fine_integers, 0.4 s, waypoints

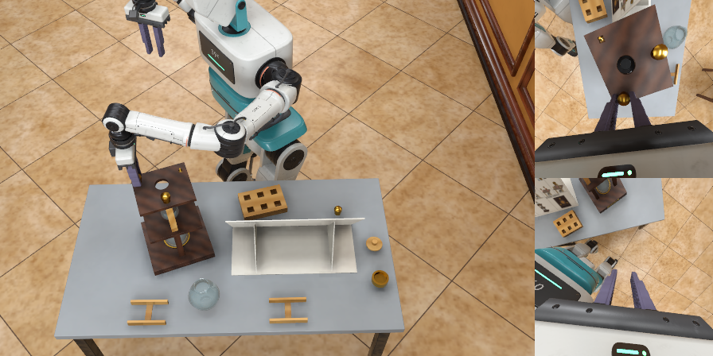R 291 -141 505, 0 0 -100, 56 -83 0, 32. L 555 174 357, 0 0 -100, 47 88 0, 27. Base. Camera 806 1252 1655, -34 -51 -79, -81 58 -2
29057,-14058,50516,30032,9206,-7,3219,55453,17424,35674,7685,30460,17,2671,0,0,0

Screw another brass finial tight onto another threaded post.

29047,-14065,50535,30033,9206,-5,3219,55523,17369,35575,7690,30456,22,3971,1,3,4
